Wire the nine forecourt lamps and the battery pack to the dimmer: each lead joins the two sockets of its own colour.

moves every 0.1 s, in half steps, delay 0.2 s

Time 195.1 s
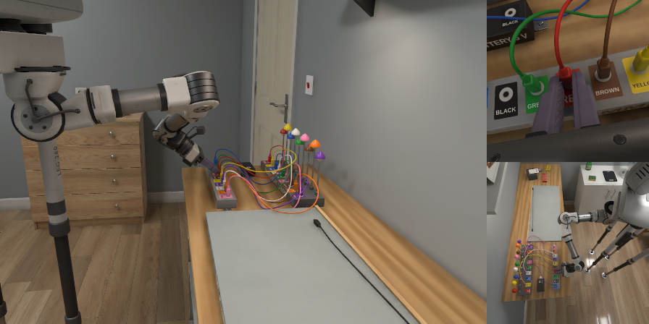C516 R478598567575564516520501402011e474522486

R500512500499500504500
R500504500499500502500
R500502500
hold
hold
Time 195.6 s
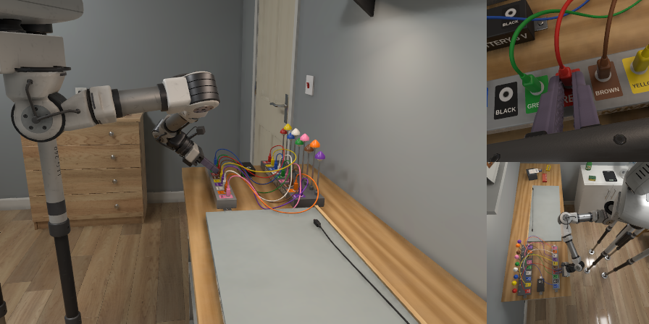C516 R478598567575564516520501402011e474522486

R500502500499500502513
hold
hold
hold
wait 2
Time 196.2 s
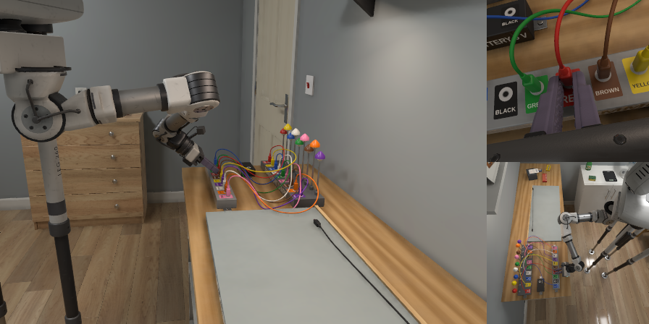C516 R478599567575565516520500402024e474522486

R500490500
R497476500
R494450495e496466492
R490420490500502503500e494446481
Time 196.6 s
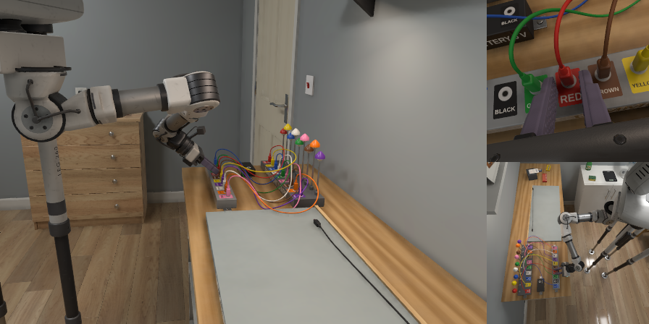C516 R478597567575565516520500402024e474520486

R501402476500510510500
R519402454497520520500
R545422426497532535500
R568450404498544546500
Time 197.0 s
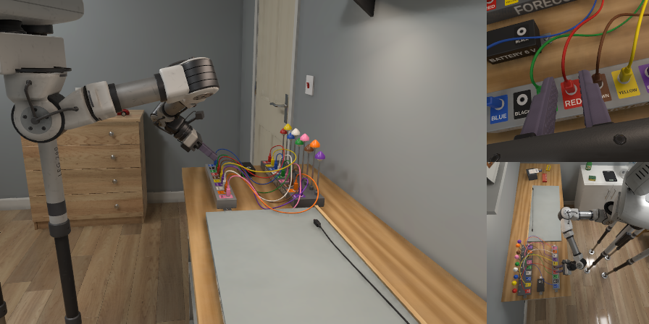C516 R478580563572568512516501401024e474509477

R583478390502550551500
R590494388507550555500
R590500388512550554500
R589502389516552552500
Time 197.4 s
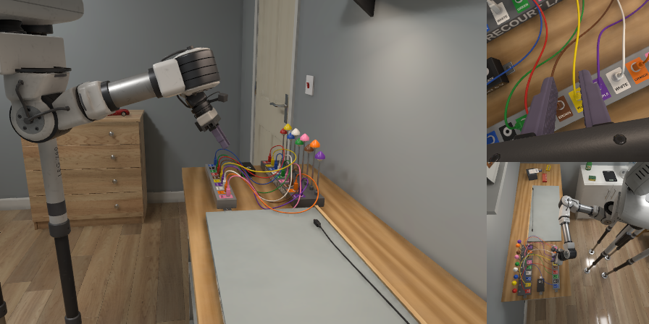C516 R492571543546588494484501401024e476510454

R589502389520552550500
R589502389526550546500
R589502386531550543500
R589502386535550541500
